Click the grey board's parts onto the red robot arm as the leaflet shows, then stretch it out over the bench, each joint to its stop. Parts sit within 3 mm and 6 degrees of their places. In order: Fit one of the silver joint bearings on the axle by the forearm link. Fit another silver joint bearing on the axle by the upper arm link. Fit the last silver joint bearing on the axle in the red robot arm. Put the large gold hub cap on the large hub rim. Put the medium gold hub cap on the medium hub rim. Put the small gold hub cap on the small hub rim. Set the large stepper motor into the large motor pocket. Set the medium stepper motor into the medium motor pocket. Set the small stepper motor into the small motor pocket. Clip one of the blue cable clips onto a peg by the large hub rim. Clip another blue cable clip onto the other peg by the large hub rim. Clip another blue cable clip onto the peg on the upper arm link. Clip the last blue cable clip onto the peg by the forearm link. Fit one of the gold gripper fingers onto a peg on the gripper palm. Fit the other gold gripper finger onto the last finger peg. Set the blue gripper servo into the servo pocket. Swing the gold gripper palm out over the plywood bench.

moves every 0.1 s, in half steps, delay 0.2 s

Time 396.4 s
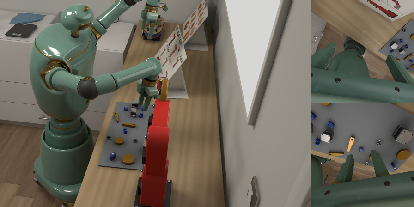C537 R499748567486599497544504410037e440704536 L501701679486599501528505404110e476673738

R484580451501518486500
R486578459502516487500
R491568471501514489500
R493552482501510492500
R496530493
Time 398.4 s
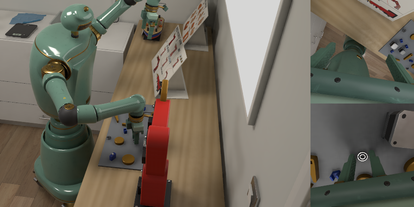C537 R494781552500600499526499403029e426723525 L501701679486599502528505404110e476673738

R498498501500500500470
hold
hold
R500500500
R500490500500500497500
R502474499499500493500
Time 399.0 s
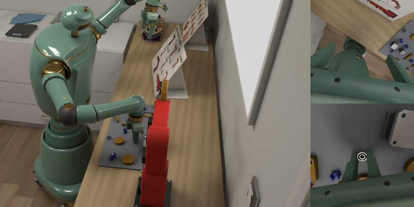C537 R494781552500600499526499403019e426723525 L501701679486599502528505404110e476673738

R500456494498502483500
R501442489498506476500
R500432482498508467500
R501424473498508464500
R498420467498508464500
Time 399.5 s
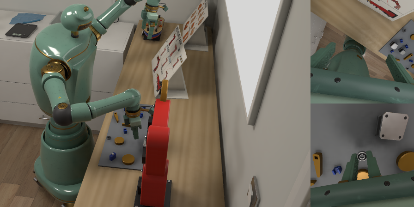C537 R494769550517599497522494403019e419721522 L501701679486599502528505404110e476673738

R498418464500510463500
R499416462500510463500
R499414459500508463500
R499414456500508463500
R499416456503508463500
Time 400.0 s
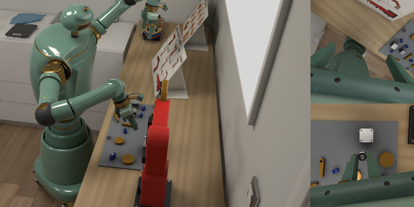C537 R494748540548588494511488401019e402719518 L501701679486599501528505404110e476673738

R500418457504508462500
R503422458504508462500
R502426459503508463500
R503428461501506462500
R506432464503504461500
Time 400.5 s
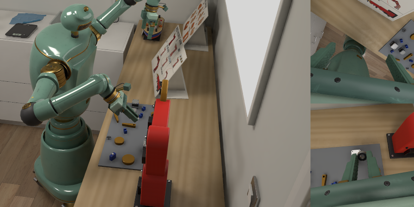C537 R495727529573568492499489401019e390719518 L501701679486599502528505404110e476673738

R507436465503504461500
R507438465503504461500
R508442467503504461500
R511446470504502462500
R512448471504502462500
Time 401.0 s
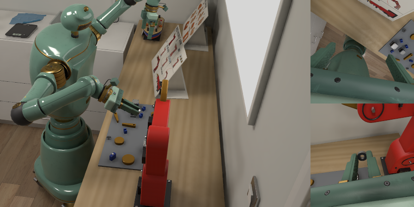C537 R497711519592539490492493401019e381720519 L501701679486599502528505404110e476673738

R515452474501502462500
R517458477501502462500
R520468483501500467500
R519478489502500475500
R515488493501500483500
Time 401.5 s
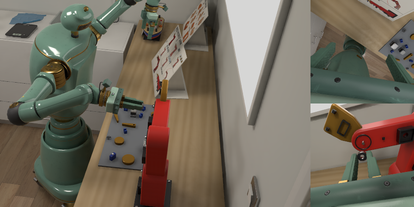C537 R501700513599508489490498401019e379720519 L501701679486599502528505404110e476673738

R507496499501500492500
hold
R498498501
hold
R504500499
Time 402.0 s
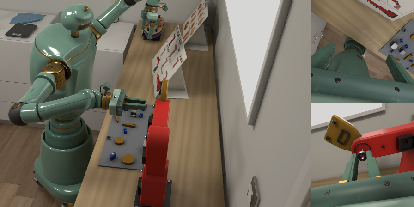C537 R503698512599500490490500401019e380721519 L501701679486599502528505404110e476673738

R513502500
R520502499500502503500
R523502499
R517500498
R511498498
R507498499
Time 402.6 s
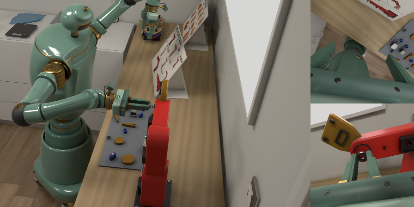C537 R508699512599501489489499401019e384721518 L501701679486599502528505404110e476673738

R506498500
R506498500
R508498501
R510498499500500497500
R514498498
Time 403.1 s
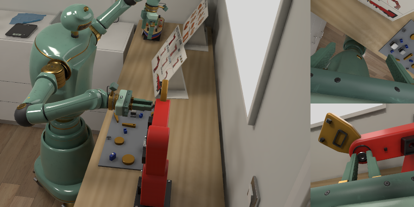C537 R509699511599502489489499401019e386721518 L501701679487599502528505404110e476673738

R511498498
R503498500
R503498500
hold
hold
